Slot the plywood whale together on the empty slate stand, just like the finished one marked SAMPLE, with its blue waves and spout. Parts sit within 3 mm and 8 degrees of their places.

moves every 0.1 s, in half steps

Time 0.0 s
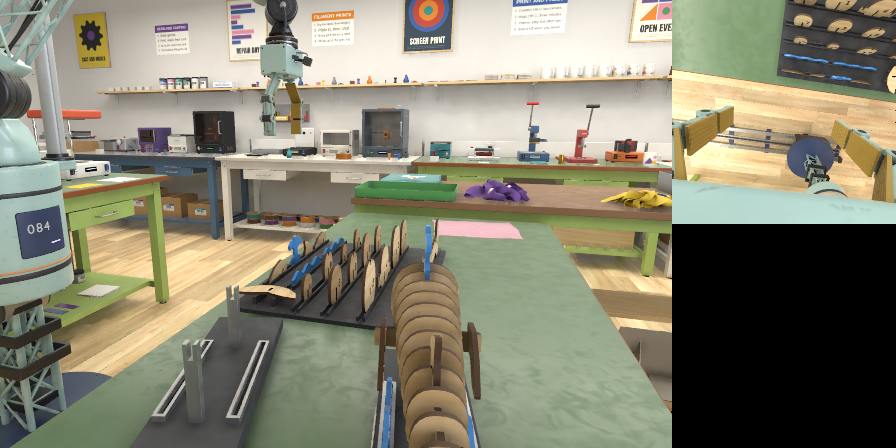C512 R463506588500600500470500405176e376345568

R500500500500500500460
R504506498500500500460
R510514492500502500460
R520534484500510500500
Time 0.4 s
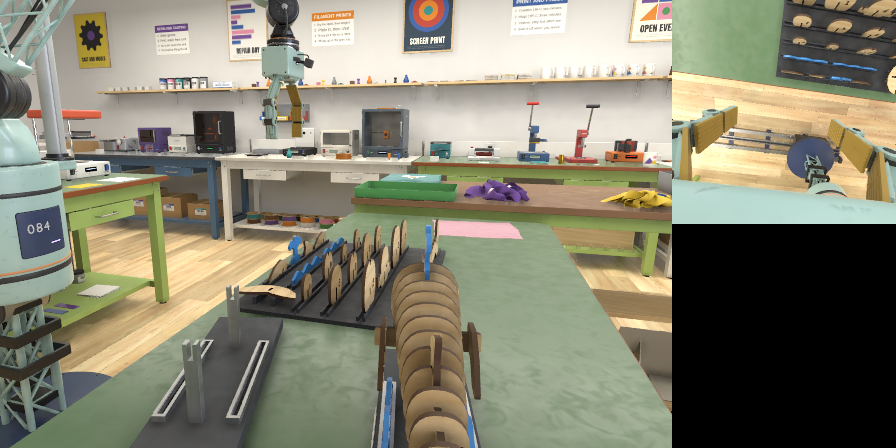C512 R465508587500600500468500405159e377346568

R532554474500524500460
R542568466500540500460
R544572462500556498460
R544572464500566498460
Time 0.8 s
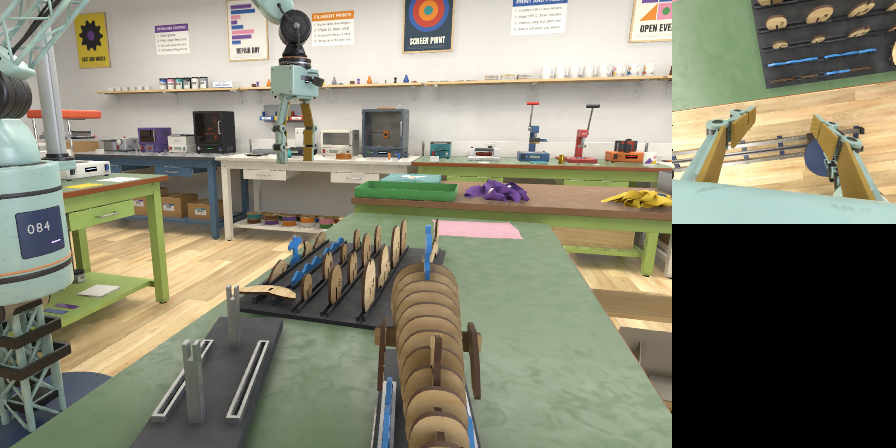C512 R472521580499600500444499417108e389355566

R544572464500568498460
R546572464498568498460
R544570464498568496460
R546572464498568496460
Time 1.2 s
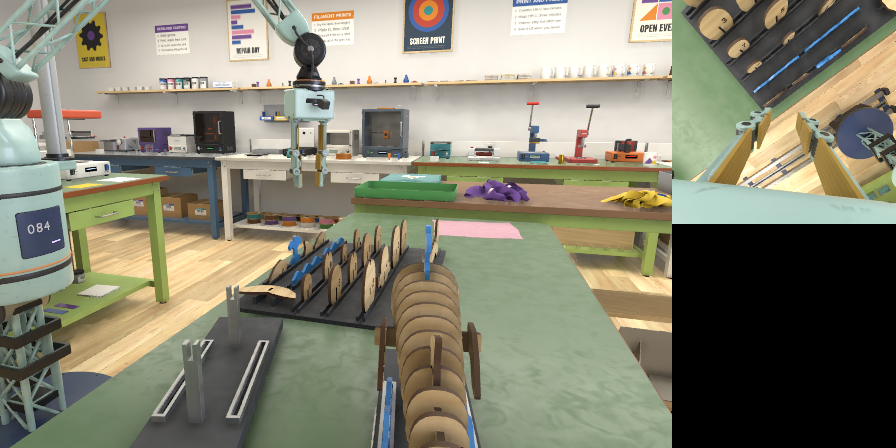C512 R483538572498600500408498460043e402367562

R544572462498568496471
R544572464498568496500
R544572464498570496500
R546572464500564496500
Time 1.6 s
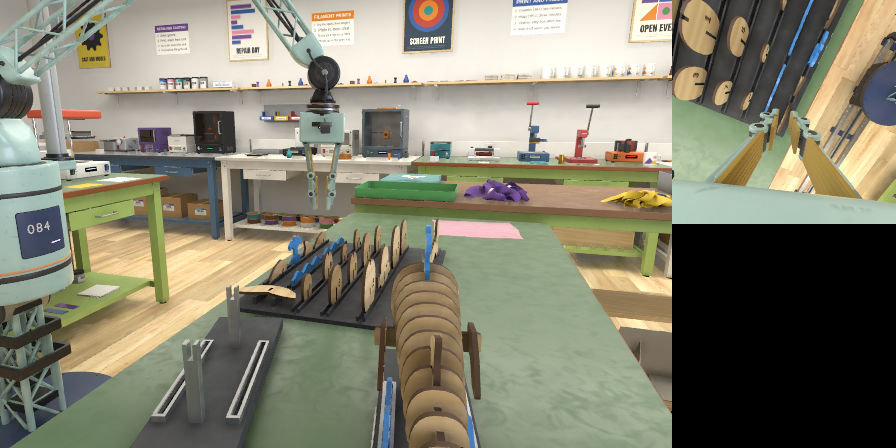C512 R492553564498600500400498510022e413379558

R544576466500552496500
R536570470498534496500
R528560478498516494500
R516542488498506494500
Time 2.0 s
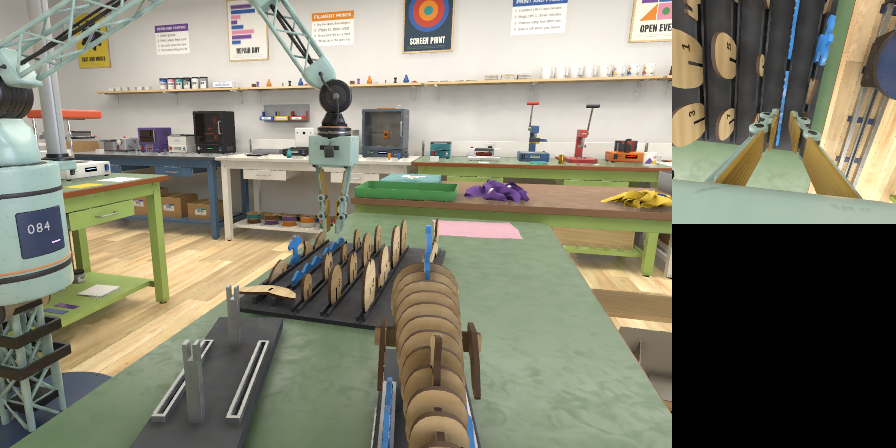C512 R498566559498600500405498531022e423392555

R506528494
R502514500
hold
hold
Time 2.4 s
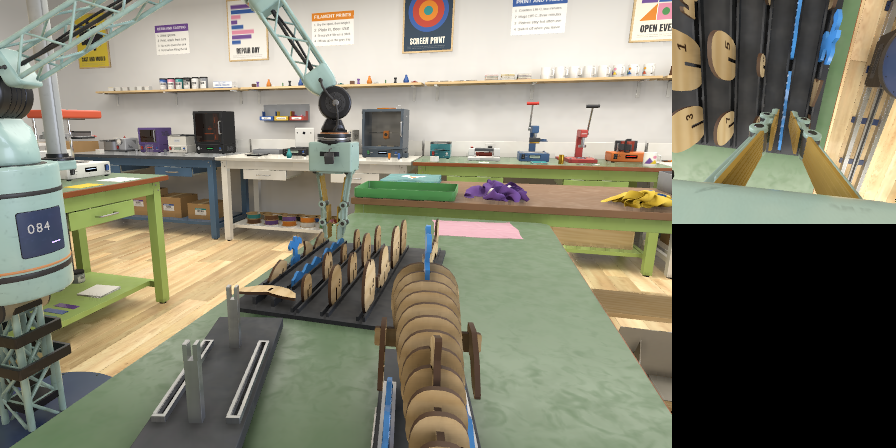C512 R499570559500600500405500531022e424395555

R500500500
hold
R500506500
R500514500
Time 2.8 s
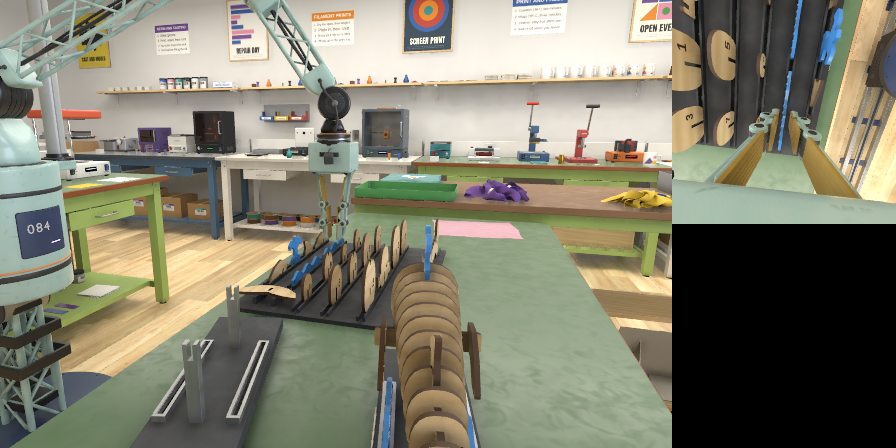C512 R499571559500600500405500531022e424395555

R500526500
R500534500
R500532500
R500522500502498498478
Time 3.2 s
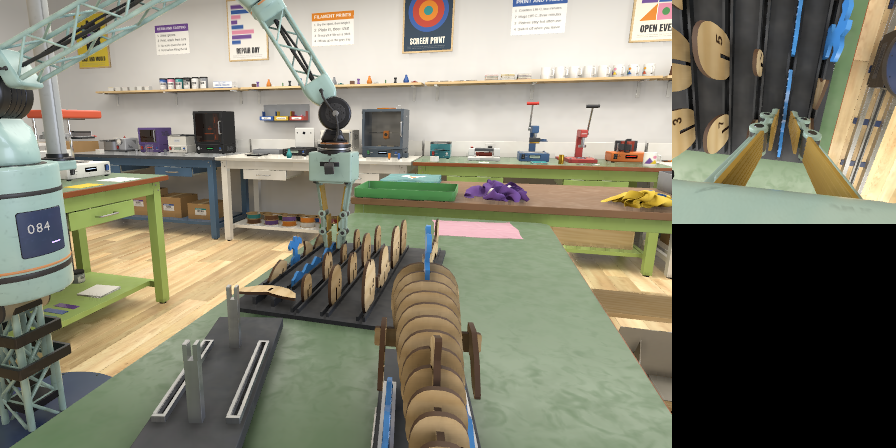C512 R499577559500600500405500531022e427399555

R500512500
R500504498500500500500
R500500500
hold
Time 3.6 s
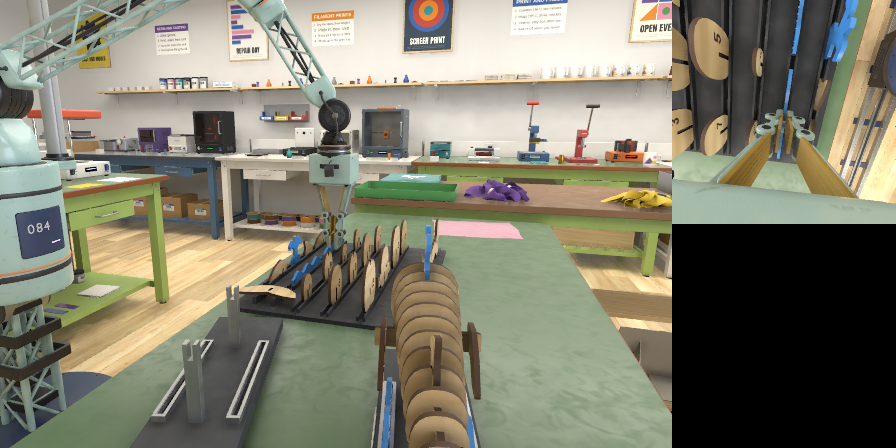C512 R499578558500600500405500531005e427400555

R500492500
R500480500
R500456500
R500432500
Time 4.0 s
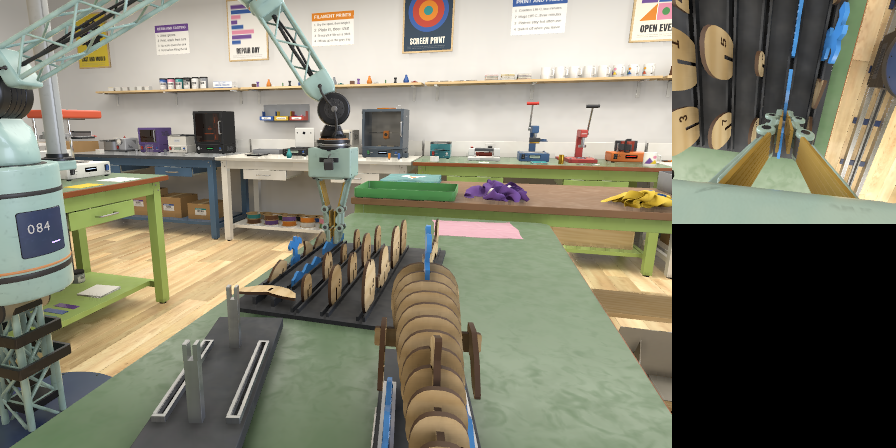C512 R499572558501600500405500531005e425397555

R496424476
R488434438
R482458400
R480478380502498502500
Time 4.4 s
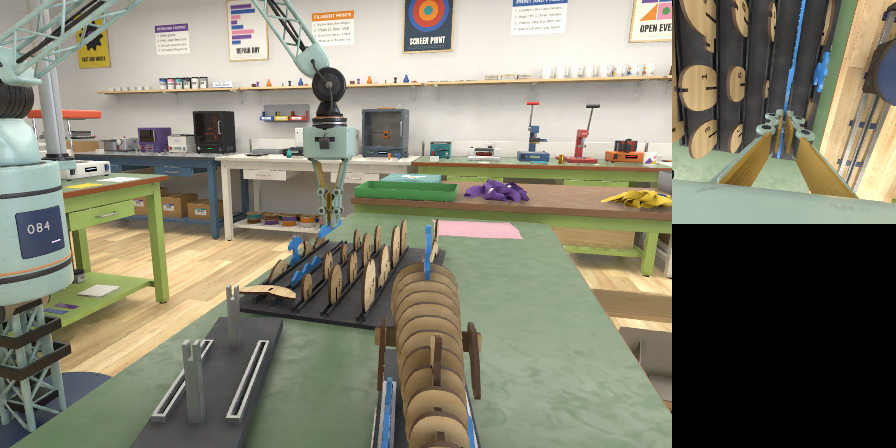C512 R497559544501600500405501530005e419387547

R480494372500496502500
R478500372498494502500
R476498372498492500500
R478498372496492500500
